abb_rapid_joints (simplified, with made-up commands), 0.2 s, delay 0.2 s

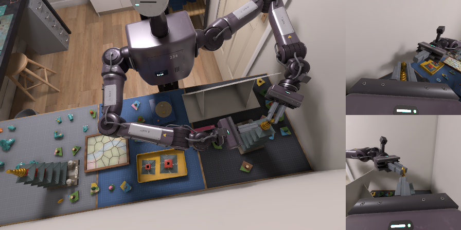R joints 83 15 -84 83 -7 23 -98, 514 254 284, -3 100 0, 100 3 0, 0. L joints 44 114 -48 118 0 34 -81, 507 327 292, 70 -66 -26, -68 -73 3, 14. Torso joints 591. Base. Camera 648 -43 897, -39 2 -92, 23 97 -8
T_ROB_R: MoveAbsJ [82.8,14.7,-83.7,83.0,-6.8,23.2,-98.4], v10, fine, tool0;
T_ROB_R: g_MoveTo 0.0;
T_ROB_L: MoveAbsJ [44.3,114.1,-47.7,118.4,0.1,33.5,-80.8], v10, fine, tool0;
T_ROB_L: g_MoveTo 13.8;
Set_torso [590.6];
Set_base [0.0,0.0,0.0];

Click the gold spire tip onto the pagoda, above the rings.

T_ROB_R: MoveAbsJ [82.8,14.6,-83.7,82.9,-6.8,23.3,-98.4], v10, fine, tool0;
T_ROB_L: MoveAbsJ [44.1,114.0,-47.8,117.9,-0.1,34.1,-80.7], v20, fine, tool0;
T_ROB_L: g_MoveTo 0.0;
